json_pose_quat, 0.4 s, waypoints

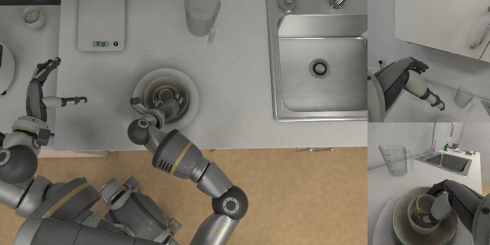R 613 229 994, 29 49 -82, 86 -50 1, 42, tips 13 11 105, 20 65 105, 6 66 105, -8 36 47, -19 35 43. L 446 337 1330, 84 -6 -54, -19 -97 -18, 81, tips 13 10 103, 18 -89 104, 3 -89 105, -11 -90 102, -24 -88 86. Camera 482 36 1946, 11 10 -99, 69 -72 1
{"right": {"position": [0.613, 0.229, 0.994], "rotation": [0.145, -0.827, -0.477, -0.258], "gripper": 0.042, "thumb": [0.013, 0.011, 0.105], "index": [0.020, 0.065, 0.105], "middle": [0.006, 0.066, 0.105], "ring": [-0.008, 0.036, 0.047], "little": [-0.019, 0.035, 0.043]}, "left": {"position": [0.446, 0.337, 1.330], "rotation": [0.034, -0.868, 0.127, -0.478], "gripper": 0.081, "thumb": [0.013, 0.010, 0.103], "index": [0.018, -0.089, 0.104], "middle": [0.003, -0.089, 0.105], "ring": [-0.011, -0.090, 0.102], "little": [-0.024, -0.088, 0.086]}}

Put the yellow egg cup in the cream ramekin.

{"right": {"gripper": 0.045, "thumb": [0.013, 0.009, 0.105], "index": [0.020, 0.067, 0.105], "middle": [0.006, 0.068, 0.105], "little": [-0.018, 0.035, 0.043]}}
